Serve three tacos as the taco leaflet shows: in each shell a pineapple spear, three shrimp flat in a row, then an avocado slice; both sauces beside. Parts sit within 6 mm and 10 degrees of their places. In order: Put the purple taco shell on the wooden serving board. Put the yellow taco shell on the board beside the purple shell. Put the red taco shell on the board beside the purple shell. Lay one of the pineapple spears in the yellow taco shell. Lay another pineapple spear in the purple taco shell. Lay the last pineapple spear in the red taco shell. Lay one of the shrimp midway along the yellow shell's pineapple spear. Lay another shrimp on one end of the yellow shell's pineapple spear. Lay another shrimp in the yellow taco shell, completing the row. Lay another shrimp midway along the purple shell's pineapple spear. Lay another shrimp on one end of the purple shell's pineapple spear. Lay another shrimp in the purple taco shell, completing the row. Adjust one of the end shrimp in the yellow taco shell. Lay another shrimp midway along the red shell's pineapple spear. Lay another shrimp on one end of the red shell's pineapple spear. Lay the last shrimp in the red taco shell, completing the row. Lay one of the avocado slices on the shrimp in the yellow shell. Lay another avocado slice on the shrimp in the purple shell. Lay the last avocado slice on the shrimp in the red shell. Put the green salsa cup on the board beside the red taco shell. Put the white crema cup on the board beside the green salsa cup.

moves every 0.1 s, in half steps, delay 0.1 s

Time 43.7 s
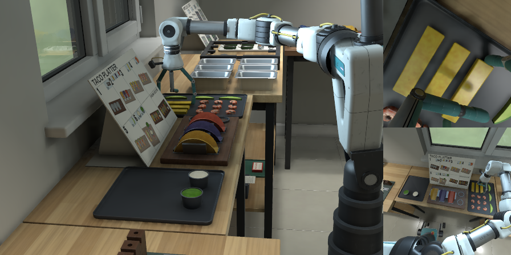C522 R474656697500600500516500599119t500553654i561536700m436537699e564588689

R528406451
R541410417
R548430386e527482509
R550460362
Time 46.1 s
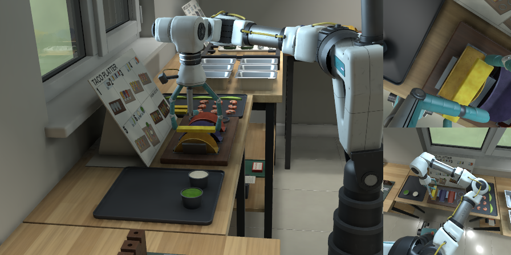C522 R492639575500600501518499598119t500553654i561536700m436537699e521580656

hold
R501510496500500502500
R499526496
R499544496500502502500
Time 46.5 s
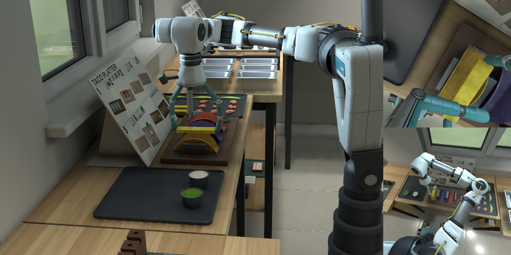C522 R492641574500600500518500598119t500553654i561536700m436537699e521582657

R499554498
R500552498
R500546498
R503532497
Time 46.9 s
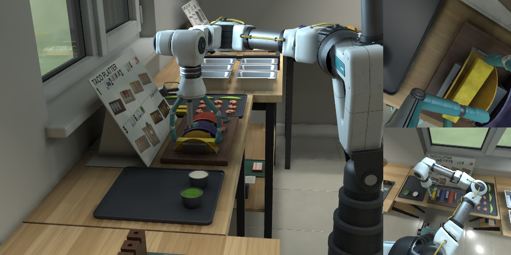C522 R491650574499600500519500598119t500553654i561536700m436537699e521586657

R503520497
hold
hold
hold
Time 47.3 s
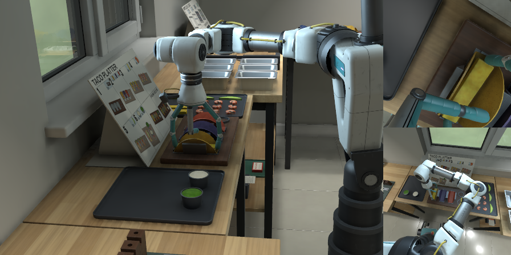C522 R491653574499600500519500598119t500553654i561536700m436537699e521588657

R500498498i503502500m497502500
Ri504502500m496502500
Ri505503499m496503499
Ri504502500m497502500
R502498499i501500500m498501500
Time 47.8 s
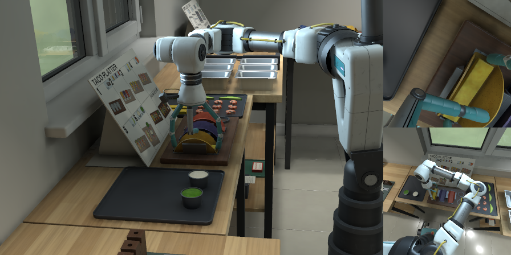C522 R491653574499600500519500598125t500553654i566539699m433540699e521588657

hold
Rm499500500
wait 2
R502472499
R502444499
R501424496
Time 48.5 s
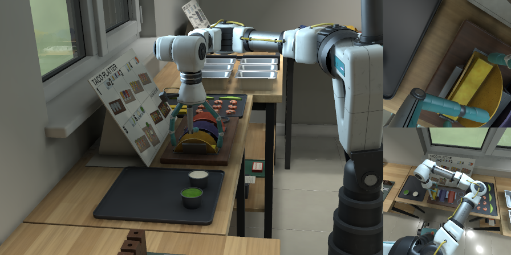C522 R491649574499600500519500598127t500553654i566538699m431541699e521586657

R502424499
R503446503500504498500
R504472515500512498500
R506490545500532500500e532492539
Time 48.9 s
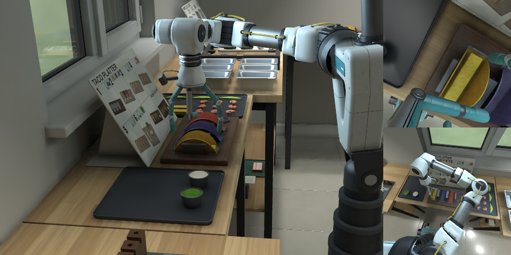C522 R491639575500600500522500598127t500553654i566538699m431541699e521582657

R508496578500552500500
R513498616500576500500
R515500642500592500500
R515498656500602500500
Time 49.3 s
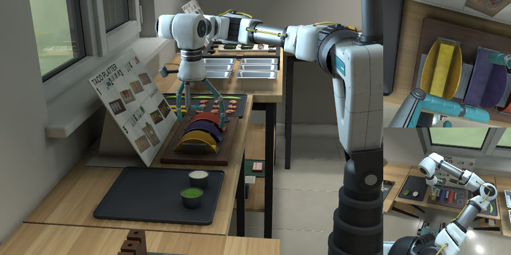C522 R493639593499600500558500581127t500553654i566538699m431540699e534581670

R514498662500608500500
R512496661500608500500
R510498663500608498500
R506496662502608499500e612504556
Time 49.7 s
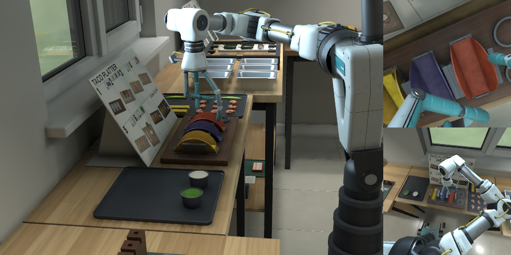C522 R495639621499600499595501530127t500553654i566538699m431540699e555583685

R503498663502610499500e608498547
R501502663502608500500
R499506663502608500500
R493514663502608500500
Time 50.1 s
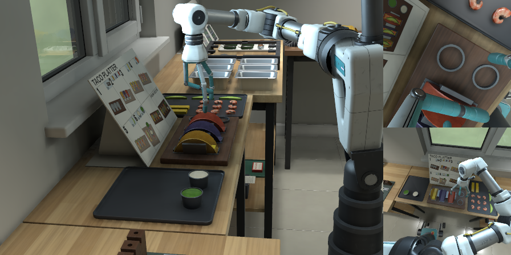C522 R495640650500600499594500465127t500553654i566538699m431540699e572583692

R487522662502608500500
R479530662502608500500
R471532660502608500500
R456534656502608500500
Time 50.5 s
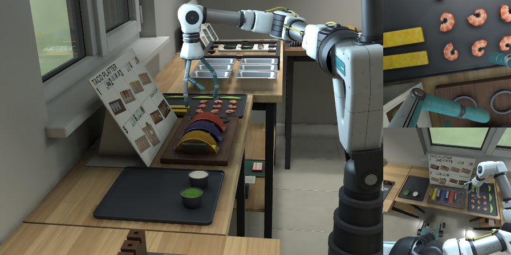C522 R492645679500600499553499415127t500553654i566538699m431540699e579585694

R442536644502606500500
R429534614502594500500
R424530582502580500500e424500475
R438520544504554501500
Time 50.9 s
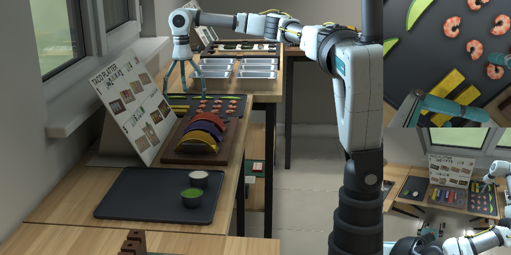C522 R481651701501600498497498400127t500553654i566538699m431540699e569586691

R458512521503532503500
R481504504503514503500
hold
hold
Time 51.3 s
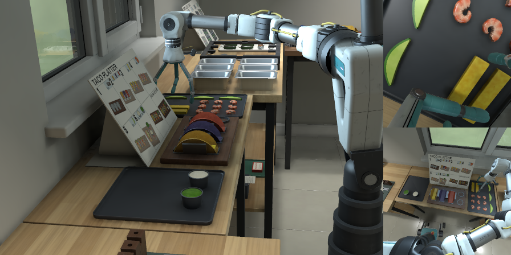C522 R476653704500600499482499402127t500553654i566538699m431540699e564586689

hold
hold
hold
Ri502501500m502499500
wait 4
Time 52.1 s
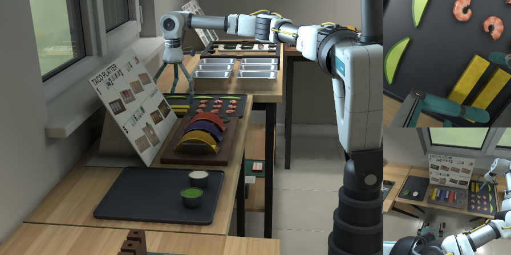C522 R475653704500600500483500402127t500553654i568539699m432540699e564586689

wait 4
R502504499
R502514499
R503520497
R505522497
R505518497
